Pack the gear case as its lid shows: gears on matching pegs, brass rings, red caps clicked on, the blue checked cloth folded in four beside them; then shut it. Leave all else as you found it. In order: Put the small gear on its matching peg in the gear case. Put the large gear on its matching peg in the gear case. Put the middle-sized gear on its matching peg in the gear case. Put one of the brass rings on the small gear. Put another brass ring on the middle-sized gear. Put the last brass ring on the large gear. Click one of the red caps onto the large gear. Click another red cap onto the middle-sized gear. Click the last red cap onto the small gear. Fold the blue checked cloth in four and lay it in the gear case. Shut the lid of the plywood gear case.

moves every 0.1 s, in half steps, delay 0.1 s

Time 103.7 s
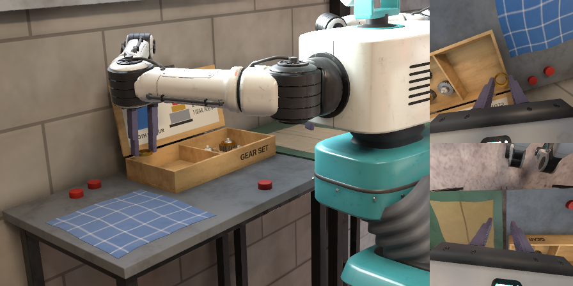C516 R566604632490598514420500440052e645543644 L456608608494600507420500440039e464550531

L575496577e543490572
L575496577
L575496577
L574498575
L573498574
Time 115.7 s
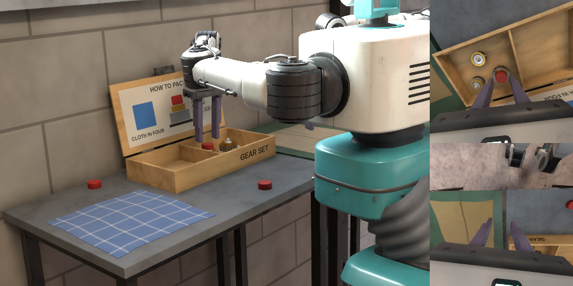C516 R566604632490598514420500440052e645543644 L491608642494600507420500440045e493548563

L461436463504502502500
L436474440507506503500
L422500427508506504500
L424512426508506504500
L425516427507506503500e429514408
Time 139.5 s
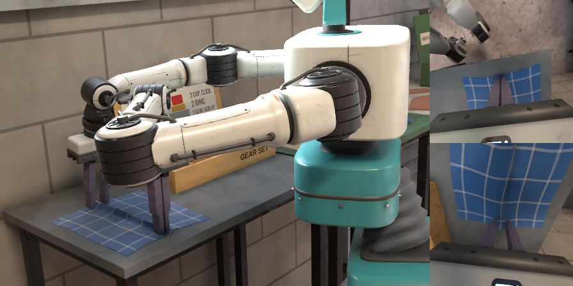C516 R429626563486598514429500429026e502554593 L470627523500600501429500430002e470562447

R496506505500500500490
R498506504500500500490
R499506506501500502492
R499504506503500501492
R499506506502500499492
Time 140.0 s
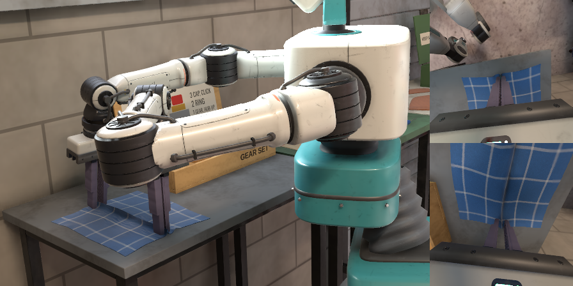C516 R429626564485598514429499429014e502554593 L470627522500600501429500430002e470562447

R498506504500500500495
hold
hold
R497486502 L502486496
R497462502 L502462496497500499500
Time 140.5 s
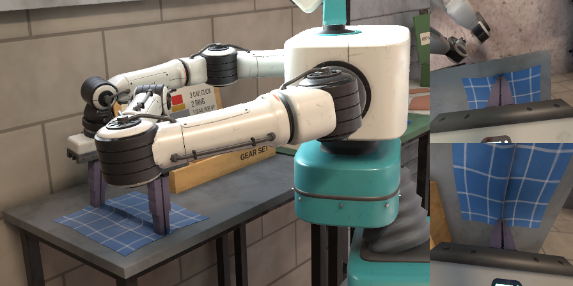C516 R429626564486598514429500429002e502554593 L470626522500600501429500430002e470562447

R494430499499500503500 L499432496497500502500e496460508
R491410494494500506500 L497412492493498504500e493448512
R485402488489498512500 L491406487488498511500e494438521
R479402483485498517500 L487406484483498514500e498414530
R478400481483498518500 L486404483481496515500e508392526
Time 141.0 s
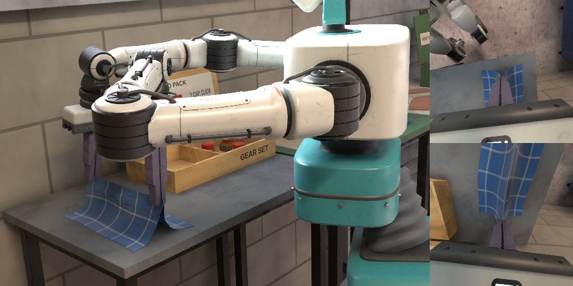C516 R426605561479597508430491429002e504543597 L468605520493600494430491429002e469545451

R479406483482496517500 L486410483481496515500e519386521
R481428486487498513500 L488432486486498512500e523408516
R487456492492498510500 L493460490491498508500e519440511
R493496497492500510500 L499500496493498507500e510466515
R500530507492500510500 L505536504491500508500e502480525
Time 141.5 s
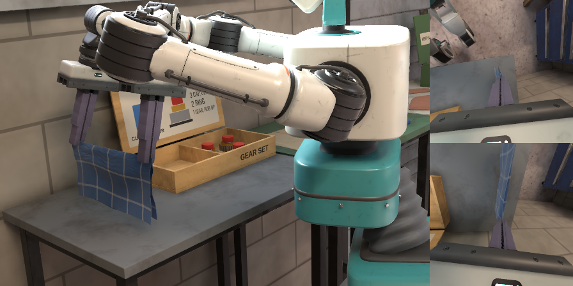C516 R422588557467594495434473430002e505538602 L465588517481596481434473429002e474524455

R512552521491500508500 L514558517490500507500e494496542
R522562533493502507500 L525564527492500506500e488510554
R536558543 L538562539e486516562
R543550550498500501500 L547556548
R546552554 L550556550
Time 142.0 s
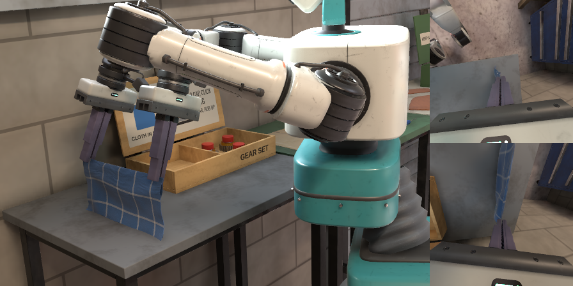C516 R429601564462592490436466431002e511546622 L471602524477594475436466431002e472525470

R544556552 L549560549
R543556550 L547560548
R542556549 L547560548
R539554548 L545558547
R537550545 L542554542
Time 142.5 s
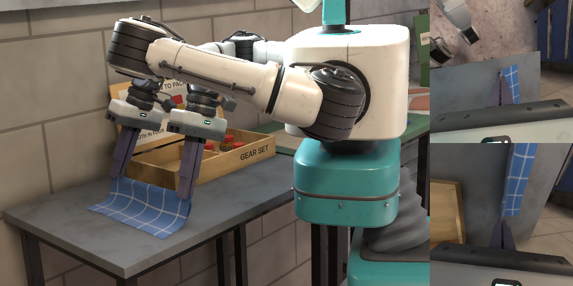C516 R441617577462592489436466431002e522554637 L484617537477594475436465431002e471533489

R531536535 L534542533
R521524524501500502516 L524528525502500499516
R509510513 L513514513
L508506504
R499500503 L504504502
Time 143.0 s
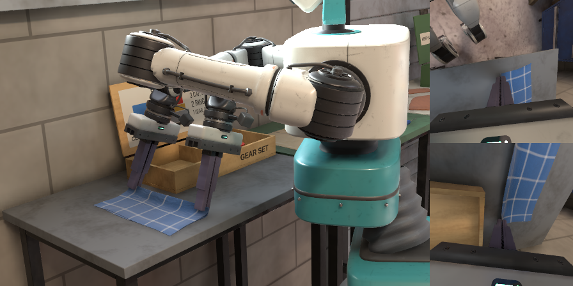C516 R447624583462592489436466431002e527556642 L489624543476594475436466431004e473537497

hold
hold
R500496500 L501496502
R504478502504500495500 L502478503504500495500
R505458504508502490500 L502458503509502492500e496476469
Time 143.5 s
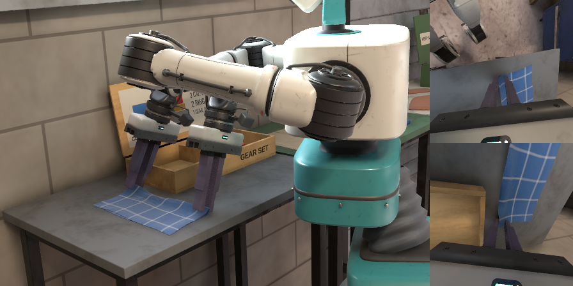C516 R447622584463592491436467431018e526555642 L490622544478595476435468431018e472537495

R508454502505510489500 L493454497511510491500
R515462497501520490500 L482462495511520491500
R517476496496528491500 L477476494511530491500
R514486493493532493500 L473486492509534492500
R515492490490532492500 L469492489507536493500
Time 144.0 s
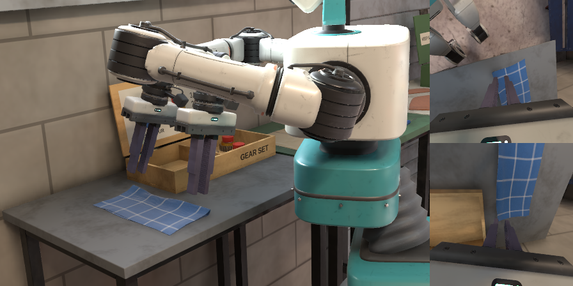C516 R450613584470595497422473443018e523549639 L486614542483598489422479441018e470533480

R518492491490532492500 L466492489508536494500
R518492491491534494500 L466492489508536494500
R518494488491534494500 L466492489508536494500
R517494489490534492500 L467494491507536496500
R517494489490534492500 L468496492507536496500e502508453
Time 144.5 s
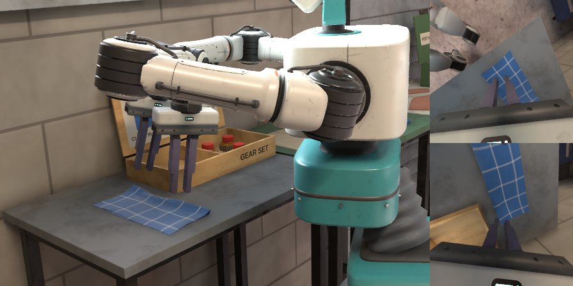C516 R455611581475597497407475473018e523549638 L477611539487599502405488471018e468537464

R518496488490532492500 L467496493508536494500
R519496485491532494538 L465494494507536493538
R518498483491534494500 L466496496507536493500
R518498483488534493500 L467498501508536494500
R519500482488532493500 L465498502508536494500
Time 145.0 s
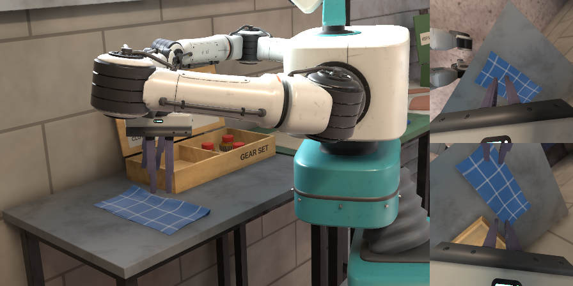C516 R460610576480598494402481511018e522549637 L466610538497599513400496508052e469542454

R519500482490534492500e499494498 L465500502508536494500
R520502479490534492500 L466500503508536494500
R520502479491532494500 L466502503508536494500
R518502481491532494500 L466502506508536494500
R520502479490534492500 L466502506508536494500
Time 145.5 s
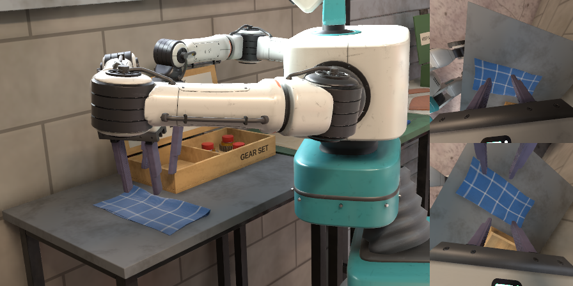C516 R465610571484598491409489540056e522549637 L458610539508598520408500538056e468547453

R520504479490534492500 L466500506509536496500
R517504479490532492500 L467502505508536497500e494508521
R513502484491528494500 L476502504507530496500
R508504490492524496500 L485504503505524497500
R507514493 L488512501503514498500
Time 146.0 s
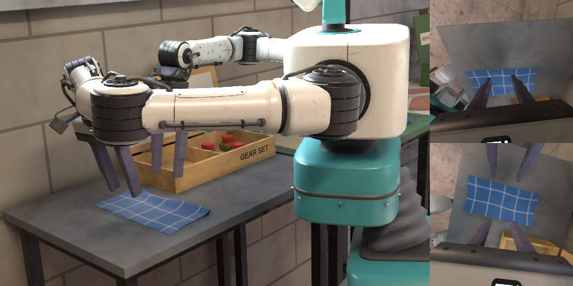C516 R470611566487598486426500567056e521550637 L449611540521595522426500567056e467550457

R506520494 L488520501
R503514498500500500500 L493516500
hold
hold
hold
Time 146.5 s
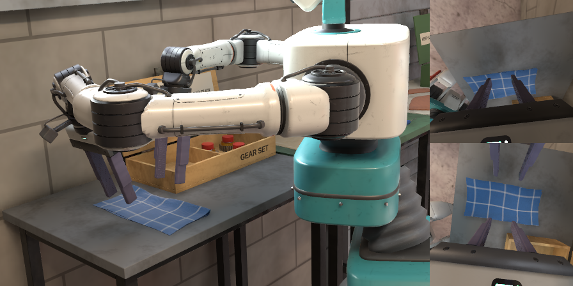C516 R471614565487598486427500568056e522551637 L448614540522595523427501568056e467552458

R496518493 L507518507
R491538487500502500500 L516538516500502500500
R491544487 L516546516
R493542490500502500500 L512540514501502502500
R496536493 L507536507
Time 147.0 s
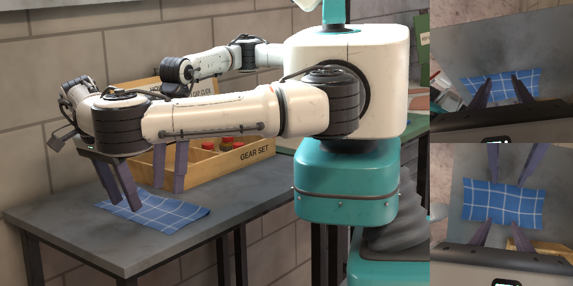C516 R469622563487598486428500569056e519555635 L451622543522595522428500569056e467557460

R499530498500500500486 L504528502500500500486e499506503
R500516500 L499516498
R501506502500500500490 L498508497500500500490
R502506503500500500490 L498508497500500500490
R502506503500500500490 L498508497500500500490
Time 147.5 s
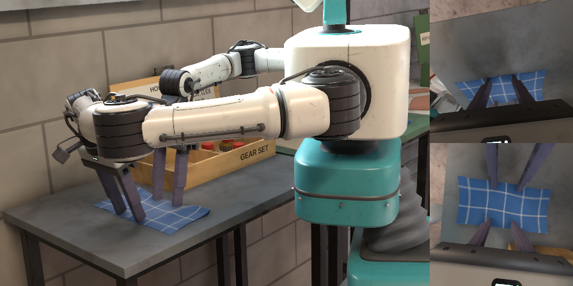C516 R469626562487598486428500569044e519557635 L451626544522595523428500569042e467557460

R503506505502500499490 L498508497500500500490
R505506504502500499490 L497508495498500501490
R505506504502500499490 L497508495498500501490
R503506505501500497490 L495506496500500500490
R502506506502500499490 L495506496500500500490
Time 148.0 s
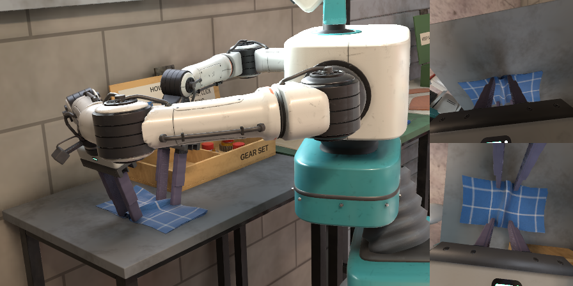C516 R470626562486598486428500569033e520557635 L451626544521595523428500569036e467557460

R503506505500500500490
R502506503500500500490 L498506497498500501490
R502506503502500499490 L496506498498500501490
R502506503501500497490 L496506498500500500490
R502506503501500497490 L496506498500500500492
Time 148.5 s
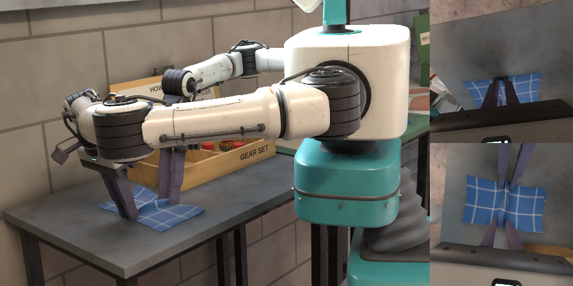C516 R470626563486598486428500569013e520558635 L451626543522595523428500569012e467558460

R501506502502500499493 L499506498498500501494
R501506502502500499493 L499506498498500501495
R501506504502500499492 L497506499500500500495
R501506504500500500492 L497506499500500500495
hold
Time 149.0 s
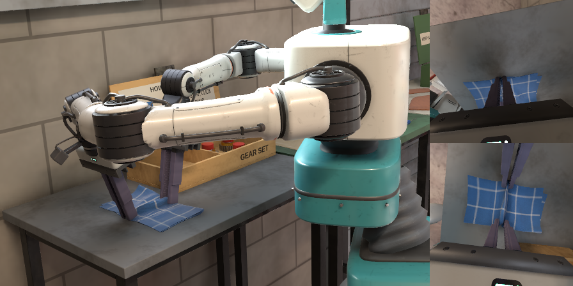C516 R470626563486598486428500569008e520557635 L451626543522595523428500570007e467558460

R501506502 L499506498
hold
hold
R501506502501500497495
R501506502501500497495
hold
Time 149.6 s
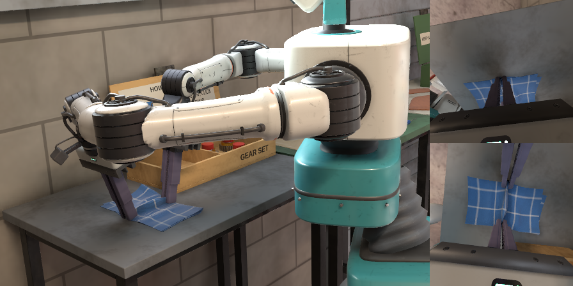C516 R470626563486598486428500569005e520558635 L451626543522595523428500570007e467558460

hold
R502484503 L499482498
R502456503 L499456498
R503422505500498500490 L503424501497498502500
R510402508 L508400504495498503500e502444506
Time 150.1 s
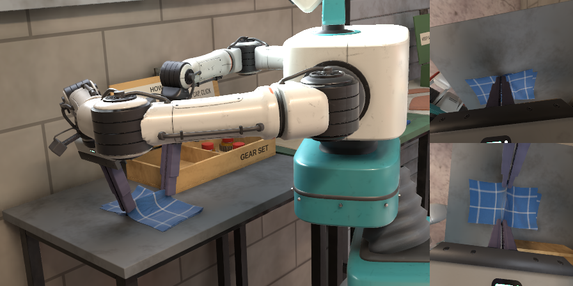C516 R470614564486598486428500569005e520553636 L451614544521595522427500569003e467553460

R515394512e509442506 L513392508496500505500e501440516
R517394515 L516396513494500506490e503444522
R531404528 L528406524492498506500e505444533
R548422543500498500500 L545420539493498504500e506450544
R563452559 L564448556e506462549
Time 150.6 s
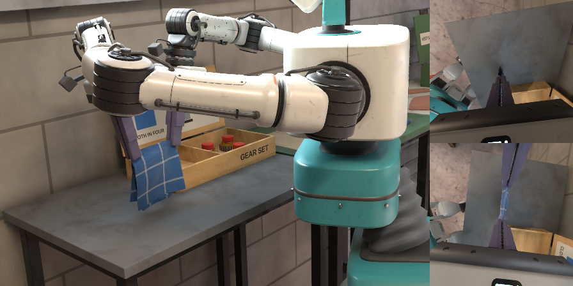C516 R477589570486598485427500568003e527540641 L458590549516597517427500568003e468538467

R575480570 L576478567498500501500e505478554
R580496574 L579498572e506486559
R580506574 L580506574e508490562
R577522572502500499500 L577520572501500502500e509498561
R567534571506500501500 L564536570505500504500e509506557
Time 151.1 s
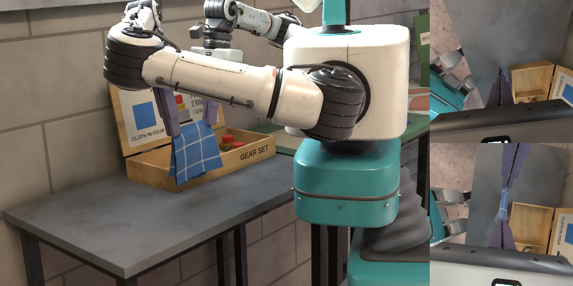C516 R501590591484598486427498568003e552544657 L482589571514598517427499568003e470534484

R531546568509500506500 L528550568508500509500
R493554565514500510500 L492556563513500513500
R460552563517500515500 L459554561517500515500
R442542560519500518500 L439546560518500519500
R433534562519502518500 L432536560519500521500e501518516
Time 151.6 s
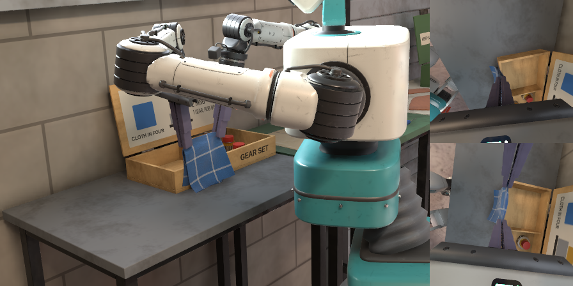C516 R496602607474596497428482567003e565551662 L477601587503596528428483568003e471540493

R431528563518502519500 L430532561518500519500e503516519
R433524562518500519500 L432528560518498519500
R438524558517500518500 L438528555517498518500
R452530544 L450532541511500512500
R465536531503500505500 L464538529
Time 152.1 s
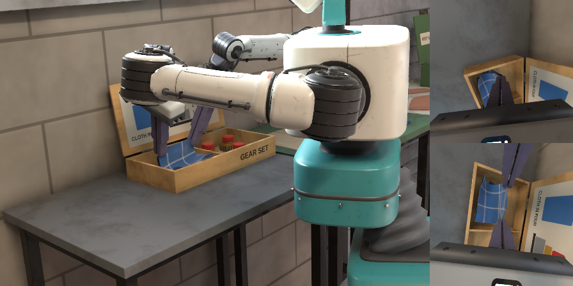C516 R480610622461591510432464563003e565554662 L461609602490591541432464564003e472546499

R472540523 L473544521
R481544518 L478546514
R487540509 L486542507
R493534504500502500513e494502499 L492536503501500502513
R497520502 L496524501
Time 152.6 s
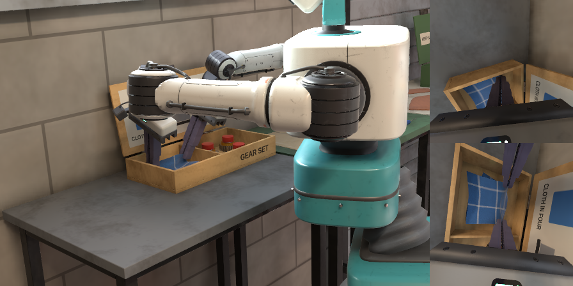C516 R476621626460591510432463563003e565557662 L457620606489590542432463564003e474553503

L496510498
hold
L498502501
R489498505 L491500508
R481498515 L484498516
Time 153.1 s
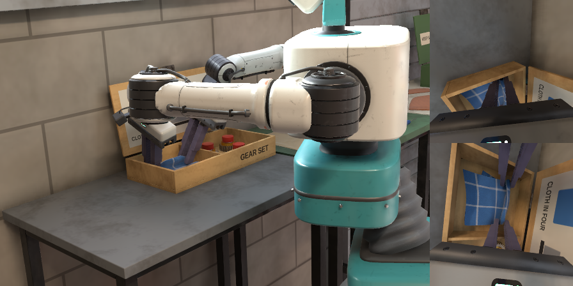C516 R475621627460591510432463564016e564557662 L455621606489590542433462563016e474554504

R479498519 L482498517
R483494514 L486496514
R493474504e497496499 L493476507e505482511
R505454497503498501500e504486502 L504454495500498500524
R513438494504494499500 L511432473497500499500
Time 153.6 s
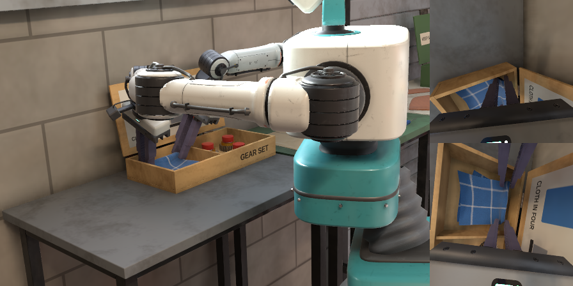C516 R472616629460591511432462563016e563556661 L453616609489590542432463563016e475551507

R511432495509490496500 L516424451495500496500
R507444500516482494500 L519436427488500489500
R505458504522474493500 L520456407479500483500
R504462507523472492500 L520466397478500481500e487468451
R504458507523472492500 L520468393478500481500
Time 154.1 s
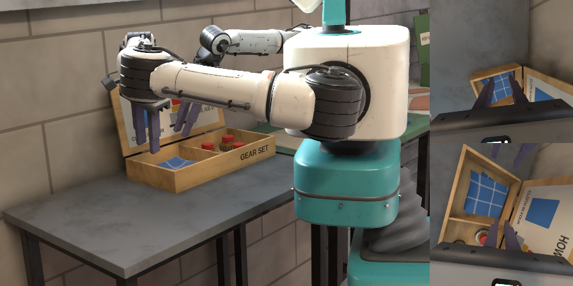C516 R474601630462591517420458542016e561550661 L458600588498596530429478567040e471541494

R506456508523472492500 L519470391478498481500
R504456509523472492500 L518472397479498483500
R502456511523470492500 L516478420483500485500
R502456511523470492500 L512484446488502489500
R502458511523472492500 L506494472
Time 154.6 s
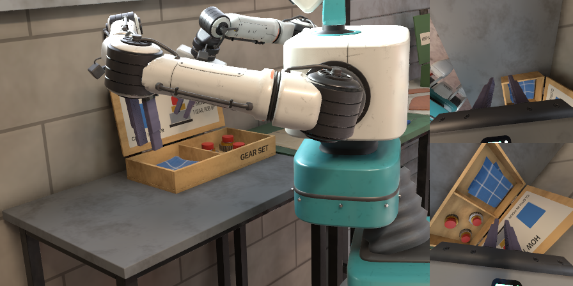C516 R475588632462589527409459508016e558545660 L462593564511598514427499568040e469537482

R501460512523472492540 L502500492496500498500
R497458514523472492540
R496458515523472492540
R495456518523472492540e499476496
R493456519523472492540
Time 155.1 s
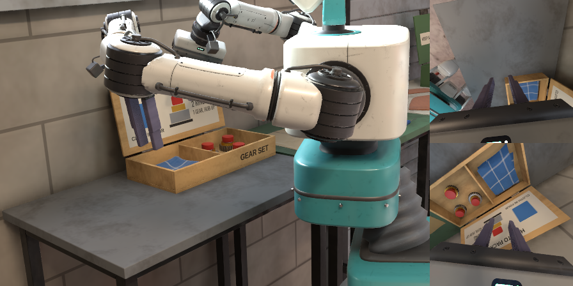C516 R475576636461585536409468474060e557540658 L462593563512598513427500568040e469537482

R492456520523472492533
R488456522523472492500
R487458523523472492500
R485458524524470493500
R486460526524470493500
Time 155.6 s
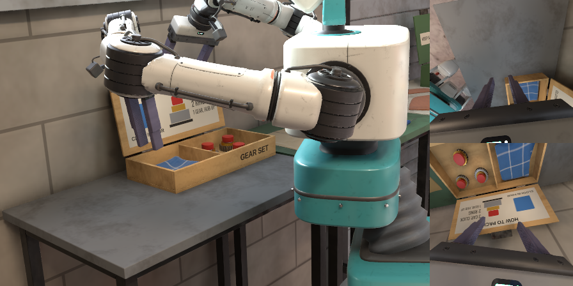C516 R471564642456579543419485444093e557536657 L462593563512598513427500568040e469537482

R488460525522472493500
R489470517520476494500
R492480513517480496500
R488492515509488496500
R487502516
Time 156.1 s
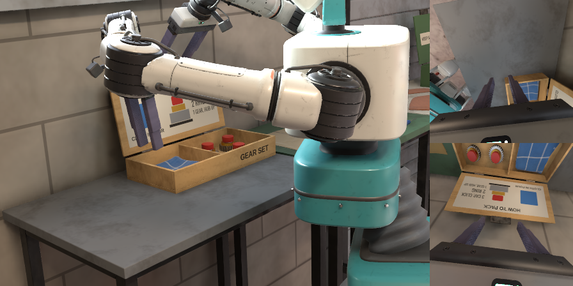C516 R468557648451575545432500427093e558534657 L462593563512598513427500568040e469537482

R489506509
R498502504501500502500
hold
R500500500
R498502501
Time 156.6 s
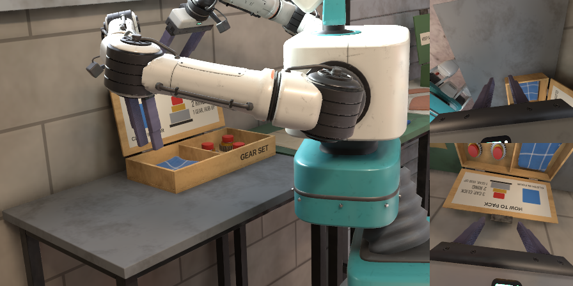C516 R467558649451574546432500427093e558535658 L462593563512598513427500568040e469537482

R492512506
R486522514
R484526516
R486522514
R491512508
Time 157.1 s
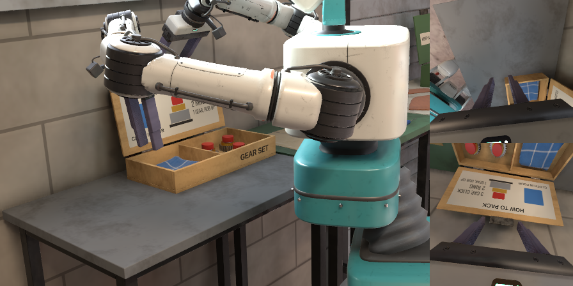C516 R464563652451574546432500427093e558537658 L462593563512598513427500568040e469537482

hold
hold
R500500500500500500470
R500500500
hold
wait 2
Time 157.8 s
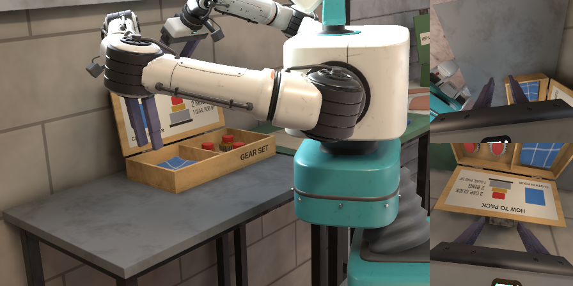C516 R463564652451574546432500427070e558537658 L462593563512598513427500568040e469537482

hold
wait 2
R503498498499500498492
R514496488498500497500
R527496475496500493500
R546496457492500491500
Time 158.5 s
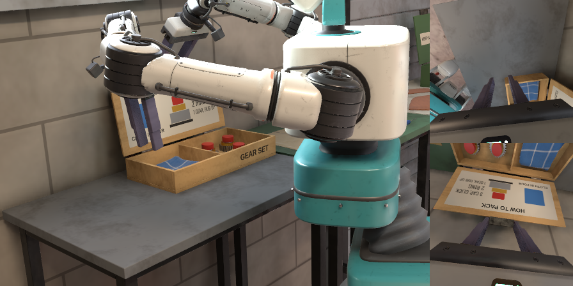C516 R465563651452575545432500427070e558537658 L462593563512598513427501568040e469537482

R560500443487500487500
R570510436484500484500e509486499
R573520432483500482500e510488501
R574532431483500482500e508496502
R571542433483500482500
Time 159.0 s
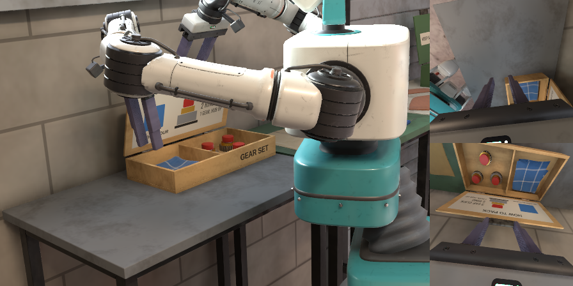C516 R485567632463586535432500427070e560534658 L462593563512598513427500568040e469537482

R567554438483500482500
R562562442483500482500
R557572448483500482500
R551580454483500482500
R544584461483500482500
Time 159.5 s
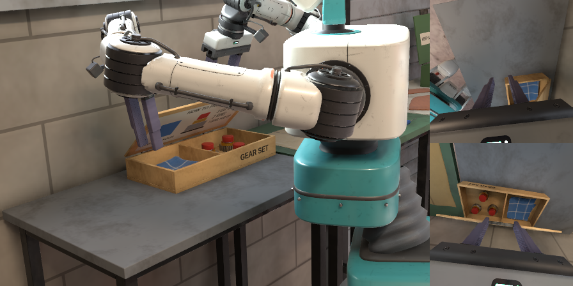C516 R500583618475594523432500427070e562539660 L462593563512598513427500568040e469537482

R537586468483500482500e509526506
R526578478486500486500
R519566485489500488500
R512554489491500489500
R508542494492500491500
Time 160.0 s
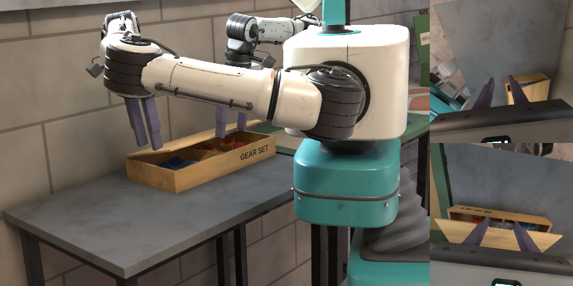C516 R508603611487598512432500427070e563546661 L462593563512598513427500568040e469537482

R505530497
R503522498497500495500
R503516498
R502512499498500497500
R502508499498500497500
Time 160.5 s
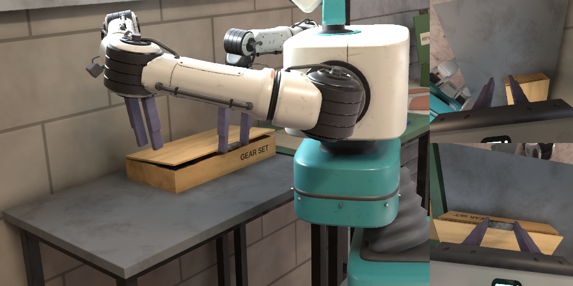C516 R509610610491599509432500427070e564548661 L462593563512598513427500568040e469537482

R502506499
R502506499498500497500
R502506499
R502506499498500497500
R502506499
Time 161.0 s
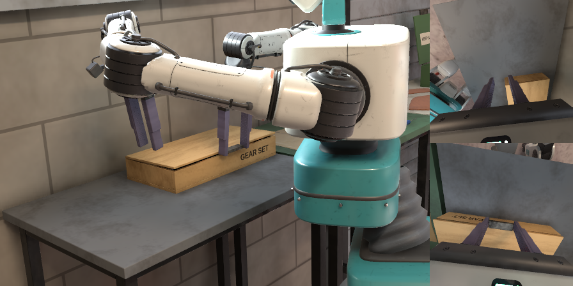C516 R509612610492599508432500427070e564549661 L462593563512598513427500568040e469537482

R502506499
R502504499498500497520
hold
R502502499
hold
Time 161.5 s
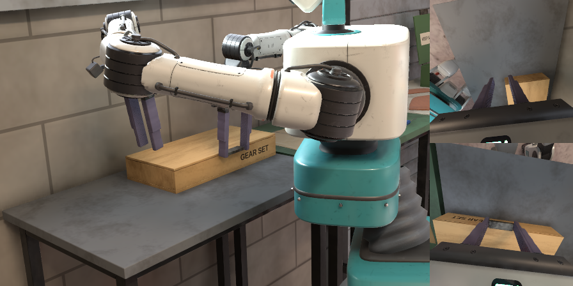C516 R509613610493600507432500427089e564550661 L462593563512598513427500568040e469537482

R498500501
hold
R498496501
R502482499
R504462495
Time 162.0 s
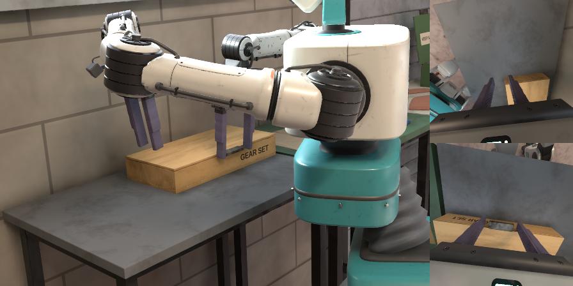C516 R509612610494600506432500427090e564549661 L462593563512598513427500568040e469537482

R513440487
R523426480e497464495
R530424473 Le502492499
R534430468 L500498500
R528450474
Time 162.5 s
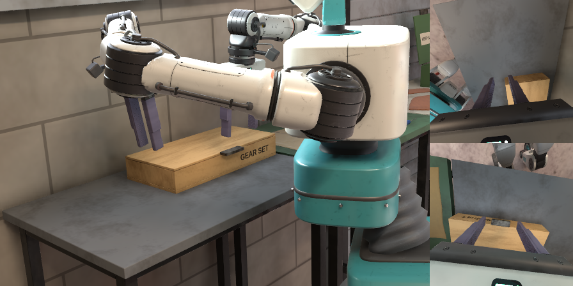C516 R515594604493600507432500427090e562540660 L462593563512598512427500568040e469536482

R518468483
R509484492
hold
hold
hold
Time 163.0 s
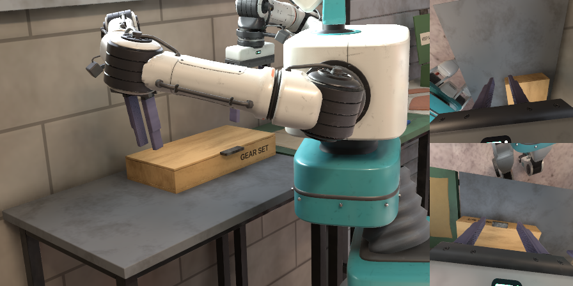C516 R518588601493600507432500427090e561538659 L462593563512598512427500568040e469536482

hold
hold
hold
hold
hold
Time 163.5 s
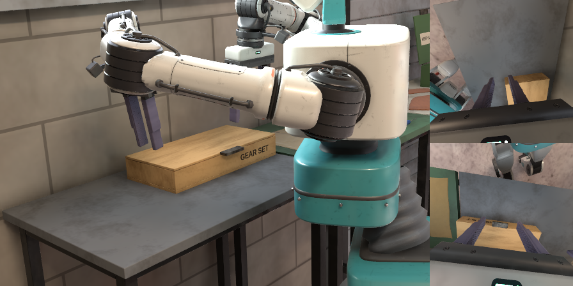C516 R518588601494600506432500427090e561538659 L462593563512598513427500568040e469536482

hold
hold
hold
hold
hold
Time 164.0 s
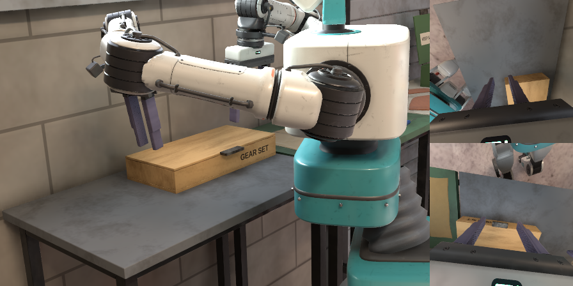C516 R518588601494600506432500427090e561538659 L462593563512598513427500568040e469536482

done
